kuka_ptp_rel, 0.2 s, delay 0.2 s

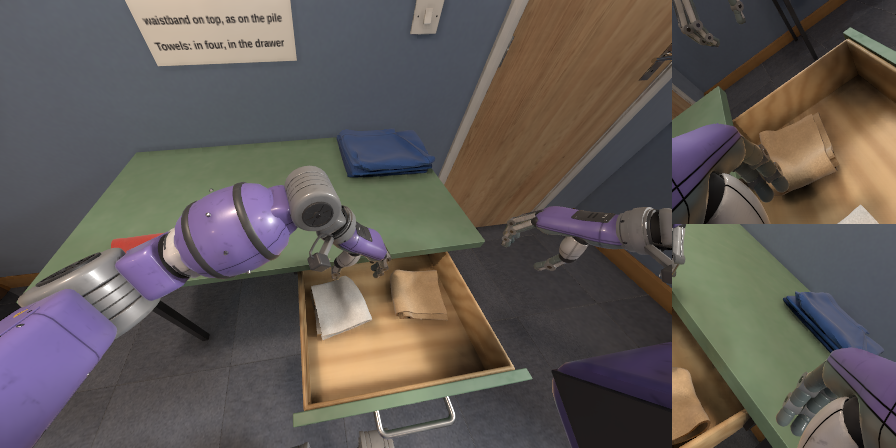R joints -35 64 60 118 -85 49 153, 374 -423 872, 8 3 -100, 90 42 9, 50, tips 15 14 124, 21 79 125, 4 80 126, -12 80 122. L joints 89 18 -72 107 66 -76 -8, 402 -89 830, 0 14 -99, -3 99 14, 72, tips 15 -3 124, 21 -90 125, 4 -90 125, -12 -91 122. Torso joints 370. Base. Head -9 49. Camera 181 -12 1246, 65 -10 -75, -15 -99 0

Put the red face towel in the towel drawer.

R: PTP_REL {A1 0.00, A2 -0.03, A3 0.13, A4 0.10, A5 -0.03, A6 0.09, A7 0.09}
R: GRIP(50.4)
L: PTP_REL {A1 0.34, A2 6.77, A3 2.73, A4 1.98, A5 5.43, A6 1.32, A7 -4.63}
L: GRIP(72.2)
